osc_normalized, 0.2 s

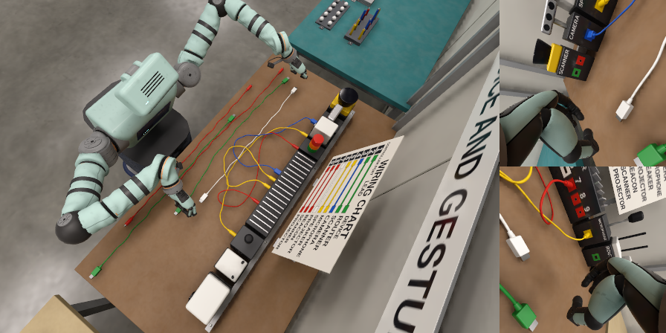R 516 -208 80, 2 -41 -91, 100 1 1, 10, tips 15 23 91, 14 55 92, 5 37 62. L 513 583 80, 1 41 -91, -100 -1 -2, 9, tips 15 -24 90, 15 -55 92, 6 -36 62. Base. Camera 777 -259 1025, -17 33 -93, 81 59 6

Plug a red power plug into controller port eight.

[0.015, -0.008, -0.010, 0.002, 0.004, 0.000, 0.75, 0.000, 0.000, 0.000, 0.000, 0.000, 0.000, 0.000, 0.000, 0.000, 0.015, -0.008, -0.003, 0.002, 0.004, 0.000, 0.77, 0.000, 0.000, 0.000, 0.000, 0.000, 0.000, 0.000, 0.000, 0.000, -0.114, 0.036, 0.002]
